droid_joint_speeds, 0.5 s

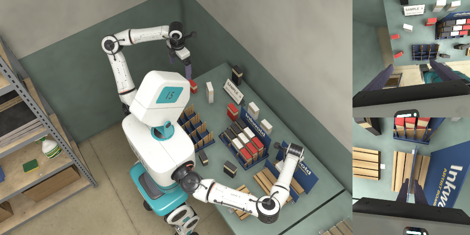R joints 105 61 -111 91 -83 82 -58, 484 -380 121, 0 0 -100, 100 -6 0, 18. L joints -10 138 40 101 -38 98 -143, 347 270 412, 0 0 -100, 0 -100 0, 128. Torso joints 405. Base. Camera -209 -686 1716, 24 48 -84, 82 -57 -8

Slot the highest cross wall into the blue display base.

[-0.19, -0.02, -0.04, -0.02, -0.08, -0.20, 0.01, 0.86, 0.00, 0.00, 0.00, 0.00, 0.00, 0.00, 0.00, 0.00, 0.000, 0.000, 0.000, 0.000]
